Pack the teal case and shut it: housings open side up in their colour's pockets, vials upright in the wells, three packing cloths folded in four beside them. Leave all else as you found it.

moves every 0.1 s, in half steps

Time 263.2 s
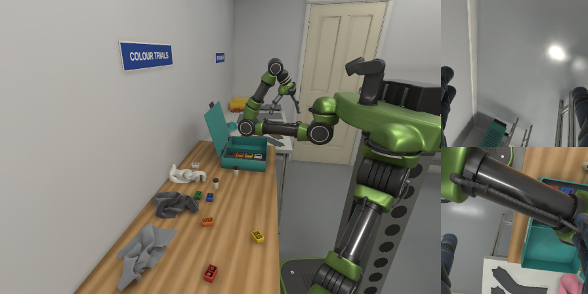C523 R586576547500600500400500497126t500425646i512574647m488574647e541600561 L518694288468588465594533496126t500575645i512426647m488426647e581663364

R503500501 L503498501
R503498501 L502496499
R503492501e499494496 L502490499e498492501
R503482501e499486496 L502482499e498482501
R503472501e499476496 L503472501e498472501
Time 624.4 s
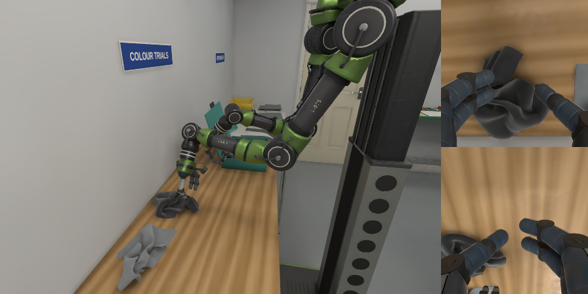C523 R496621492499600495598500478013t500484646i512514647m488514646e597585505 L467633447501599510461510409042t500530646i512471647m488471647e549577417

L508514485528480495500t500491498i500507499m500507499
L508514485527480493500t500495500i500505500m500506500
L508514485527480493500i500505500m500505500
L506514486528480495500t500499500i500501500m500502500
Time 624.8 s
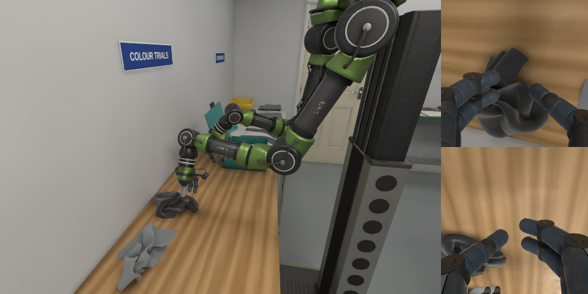C523 R496621492499600495598500478013t500484646i512514647m488514646e597585505 L468636445503597525471524407032t500525645i512475646m488476647e551578413

L508514487528480495500t500490497i500507498m500508498
L508514487528480495500t500499500i500501500m500501500
L508514487528480495500
L508514485530480495500
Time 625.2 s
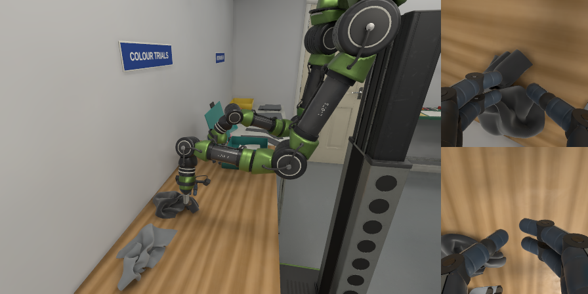C523 R496621492499600495598500478013t500484646i512514647m488514646e597585505 L469639443501591542484542411028t500523645i512478646m488478646e553580409

L508514485530480495500
L506514486527480493500
L508516487527480493500
L508516487527480493500
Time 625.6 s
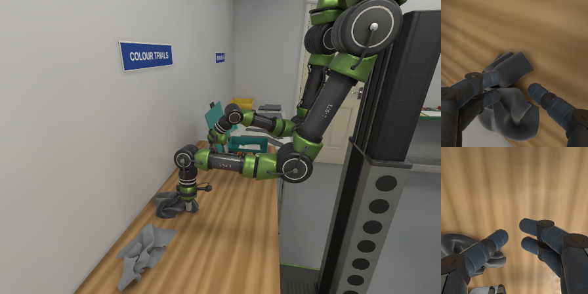C523 R496621492499600495598500478013t500484646i512514647m488514646e597585505 L469641441499583555495555417029t500524645i512477646m488477647e555581405

L509520489528480495500
L506534494522484497500
L506552498514488498500
L503558503
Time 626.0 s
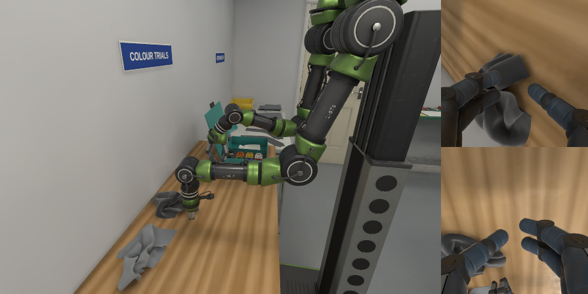C523 R496621492499600495598500478013t500484646i512514647m488514646e597585505 L470648440495575566505567426029t500524645i512477646m488477647e557581403

L501550504
L501532504
L503514501501500502500
hold
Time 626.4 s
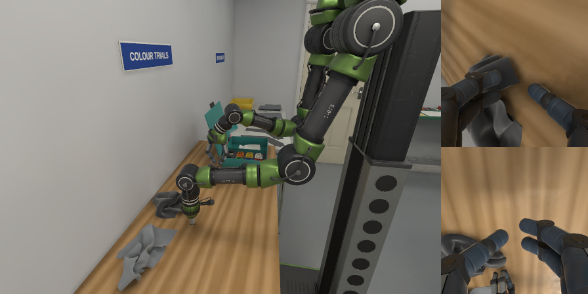C523 R496621492499600495598500478013t500484646i512514647m488514646e597585505 L470653441495574567505567426029t500524645i512477646m488477647e556581403

hold
L503498501500500500500
hold
hold
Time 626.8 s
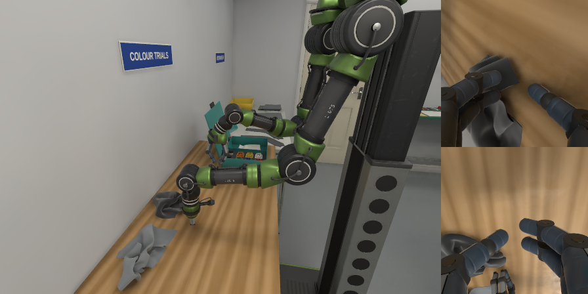C523 R496621492499600495598500478013t500484646i512514647m488514646e597585505 L470653441495574567505567426029t500524645i512477646m488477647e556581403

L500500506
L499502511
L501504516
L500504521
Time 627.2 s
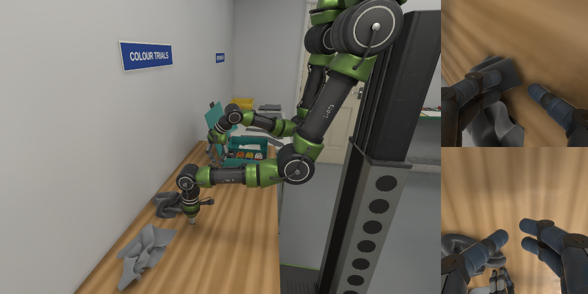C523 R496621492499600495598500478013t500484646i512514647m488514646e597585505 L470654442495574567505567426029t500524645i512477646m488477647e555581404

L501502523
L500500525
L500500525t500502500
L501500523
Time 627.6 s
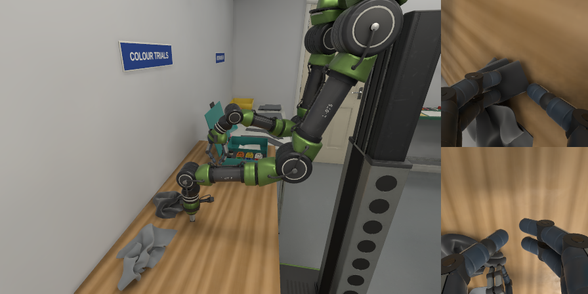C523 R496621492499600495598500478013t500484646i512514647m488514646e597585505 L470654447495574567505567426029t500523645i512477646m488477647e554580405

L502500518
L502500512t500502501
Lt500503501
hold
Lt500503501
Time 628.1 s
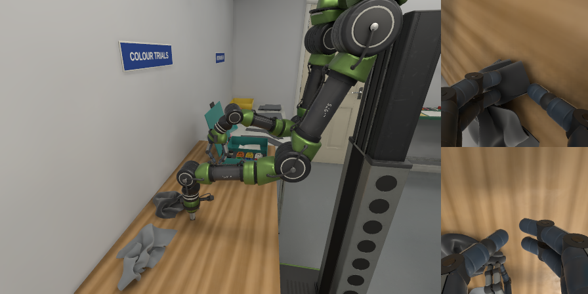C523 R496621492499600495598500478013t500484646i512514647m488514646e597585505 L470654449495574567505567426029t500523645i512477646m488477647e554580406

hold
hold
L501502504t500503501
L502504506
Lt500504501
hold
Lt500505502
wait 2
L502504499t500506502
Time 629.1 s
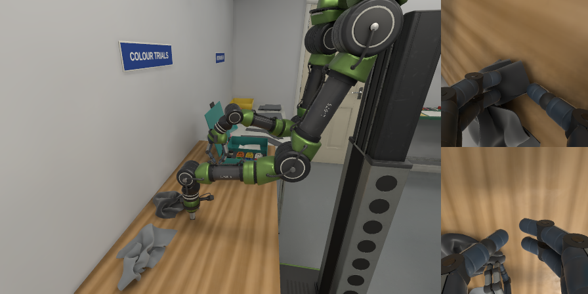C523 R496621492499600495598500478013t500484646i512514647m488514646e597585505 L469654449495574567505567426028t500523645i512477646m488477647e553580406

L503504495
L504504486
L504502480t500507501
L504502473t500508501
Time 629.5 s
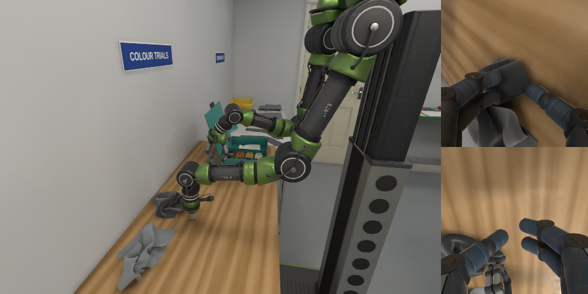C523 R496621492499600495598500478013t500484646i512514647m488514646e597585505 L470654448495574567505567426027t500522645i512477646m488477647e554580405

L505502471t500509501
L505502471
L507502470t500509502
L505502471
